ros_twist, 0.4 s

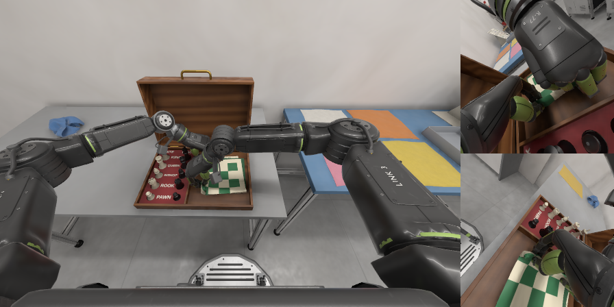R 387 100 37, 1 -12 -99, 1 99 -12, 0, tips 16 44 122, 24 56 124, 7 55 124, -10 43 56, -22 42 51. L 495 99 36, 1 -11 -99, 1 99 -11, 0, tips 18 -42 123, 23 -56 125, 6 -53 124, -10 -43 56, -22 -42 51. Base. Head 0 49. Camera 101 1 531, 66 0 -75, 0 -100 0

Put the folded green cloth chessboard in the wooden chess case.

right_twist: {linear: {x: 0.000, y: 0.000, z: 0.000}, angular: {x: 0.00, y: 0.00, z: 0.00}}
right_gripper: {position: 0.003}
right_thumb: {thumb_x: -0.005, thumb_y: -0.061, thumb_z: 0.026}
right_index: {index_x: 0.004, index_y: 0.030, index_z: 0.013}
right_middle: {middle_x: 0.002, middle_y: 0.024, middle_z: 0.012}
right_ring: {ring_x: 0.001, ring_y: -0.005, ring_z: 0.019}
right_little: {little_x: -0.002, little_y: -0.001, little_z: 0.010}
left_twist: {linear: {x: 0.000, y: 0.000, z: 0.000}, angular: {x: 0.00, y: 0.00, z: 0.00}}
left_gripper: {position: 0.002}
left_thumb: {thumb_x: -0.006, thumb_y: 0.059, thumb_z: 0.025}
left_index: {index_x: 0.006, index_y: -0.034, index_z: 0.012}
left_middle: {middle_x: 0.002, middle_y: -0.031, middle_z: 0.014}
left_ring: {ring_x: 0.000, ring_y: 0.006, ring_z: 0.018}
left_little: {little_x: 0.001, little_y: 0.006, little_z: 0.014}
cmd_vel: {linear: {x: 0.000, y: 0.000}, angular: {z: 0.000}}
head: {pan: 0.00, tilt: 0.00}
